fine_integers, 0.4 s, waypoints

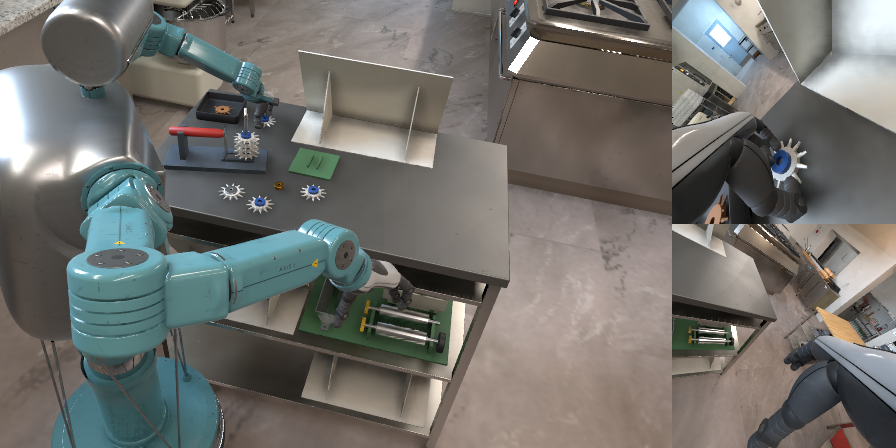R 386 -442 197, 0 0 -100, 100 0 0, 96, tips 15 -12 123, 21 106 124, 4 106 125. L 573 467 -3, -1 1 -100, -68 -74 0, 26, tips 16 -18 106, 16 -75 107, 6 -44 73. Base. Camera 2 -919 904, 40 64 -66, 88 -46 9
38566,-44221,19694,22206,22217,2,9600,1502,-1200,12308,2122,10562,12426,404,10632,12533,57273,46700,-315,-29224,11353,268,2575,1612,-1847,10641,1638,-7480,10681,620,-4364,7349,0,0,0

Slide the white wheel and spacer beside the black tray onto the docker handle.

38595,-44202,19694,22206,22220,-2,9600,1500,-1198,12309,2123,10560,12426,403,10630,12534,57269,46698,820,-29234,11363,287,899,1702,-2987,10354,1743,-6414,10405,620,-4365,6922,-21,7,1
